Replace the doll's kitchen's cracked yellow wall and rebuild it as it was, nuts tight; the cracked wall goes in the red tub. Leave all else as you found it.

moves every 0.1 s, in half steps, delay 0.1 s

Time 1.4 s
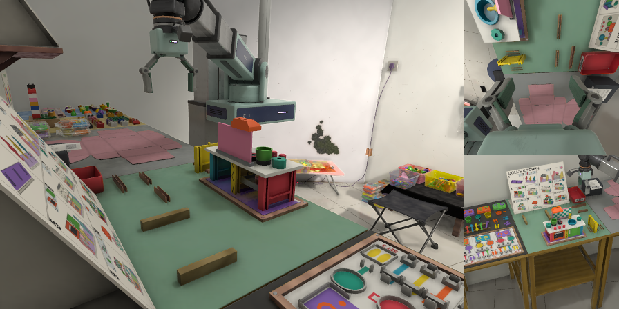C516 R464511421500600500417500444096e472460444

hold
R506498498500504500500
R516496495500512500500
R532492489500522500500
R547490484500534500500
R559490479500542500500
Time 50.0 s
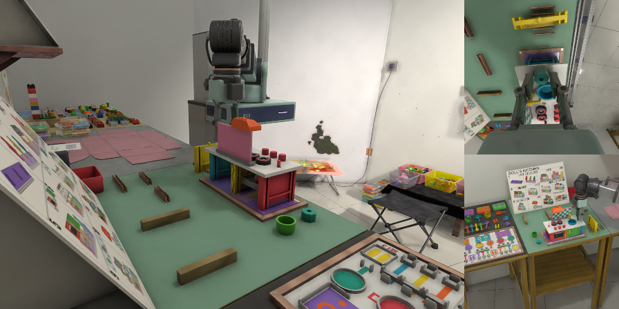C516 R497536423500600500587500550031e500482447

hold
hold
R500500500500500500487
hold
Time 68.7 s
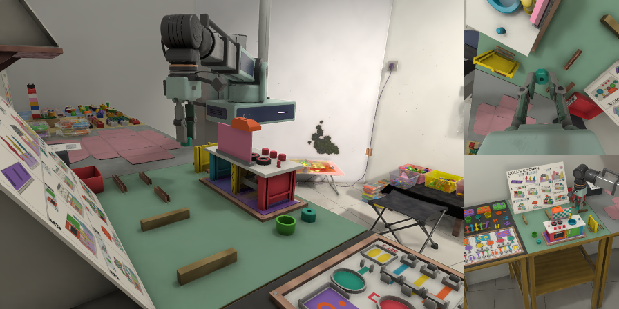C516 R472537416501600500457500410024e479481441

R492614498500530502500
R500596500500518500500
R500566502
R500544500500504500514
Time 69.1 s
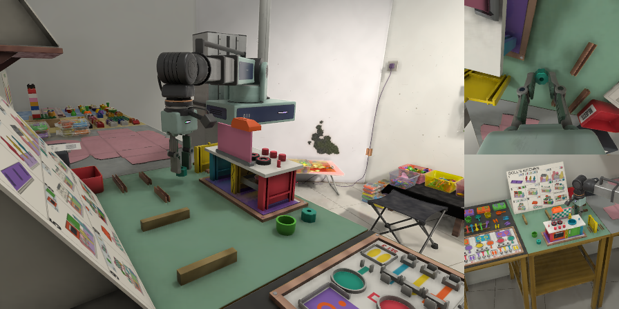C516 R470555416500600500443500418024e477497440

R500522500
hold
hold
hold
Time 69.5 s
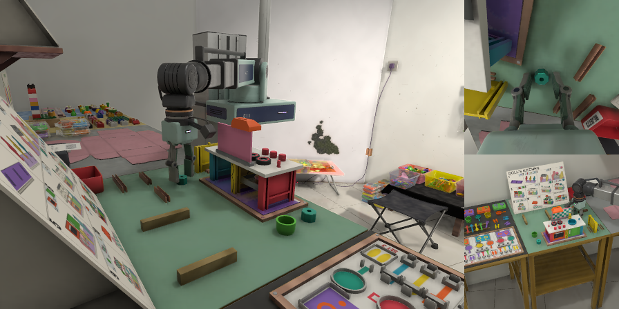C516 R469559416500600500442500419038e477502440

hold
R500482500
R502460500500500500488
R506424502500504500500
R514396501500510500500
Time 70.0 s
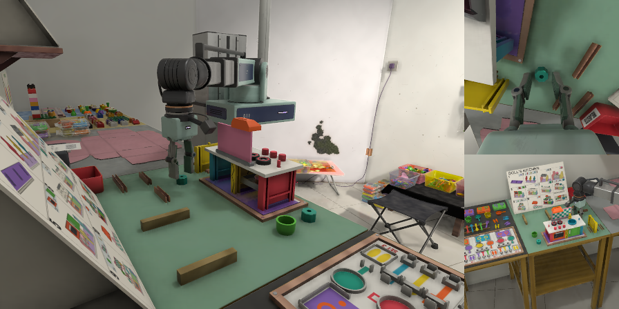C516 R470556416500600500442500419036e477500440

R522378503500518500500
R528370501500522500500
R538370496500524500500
R547376488500526500500
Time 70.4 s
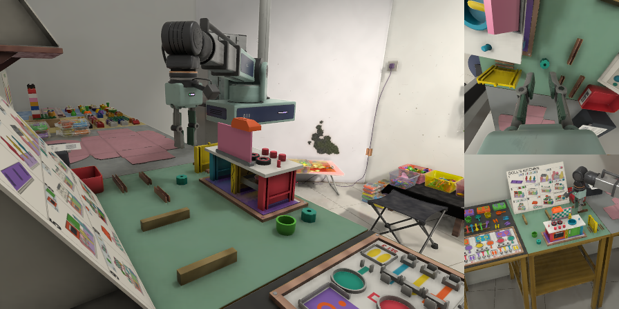C516 R473536416500600500434500425026e479484440

R569400469500526500500
R588426448500526500500
R603456431500524498500
R605482427500522498500
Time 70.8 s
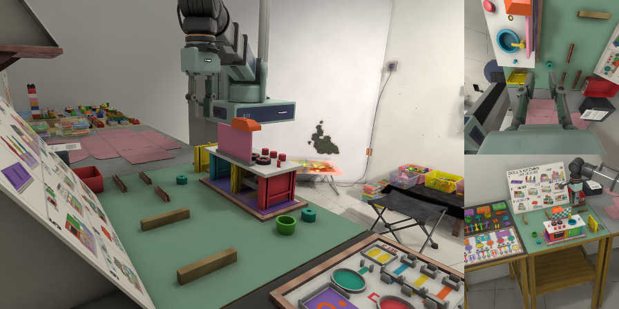C516 R483520412499600500425500434026e488469436

R583524442500516498500
R554564461500510500500
R527588481
R510590494
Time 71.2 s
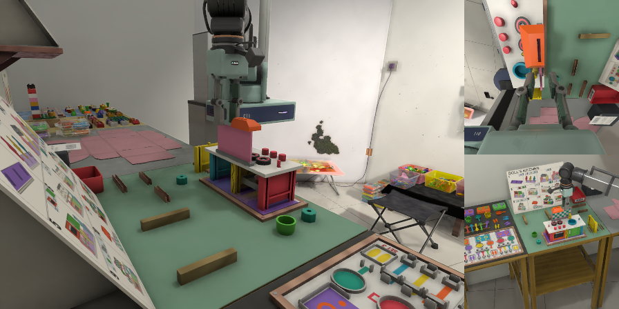C516 R498522402500600500418500442026e500470426

R502576498
R500560500
R500542500
R500530500
